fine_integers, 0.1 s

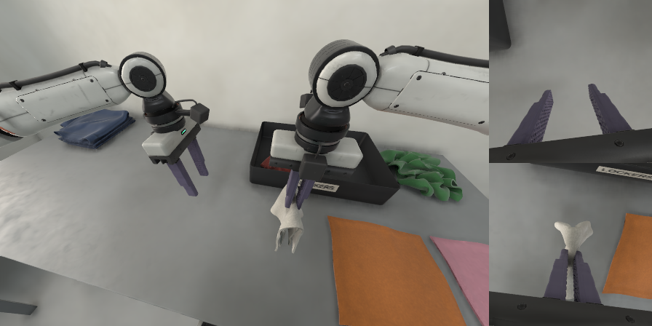R 371 -80 163, 0 0 -100, -12 -99 0, 10. L 424 160 143, -2 -15 -99, -99 12 0, 60. Base. Head 6 43. Camera 153 8 475, 73 7 -68, 10 -100 0
37067,-7994,16256,-31343,1919,21,961,42449,16006,14271,20056,-22622,1538,5991,0,0,0,989,7500

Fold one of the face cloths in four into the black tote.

37069,-7994,16263,-31335,1924,22,543,42447,16007,14269,20056,-22622,1537,5991,-1,4,-2,1007,7491
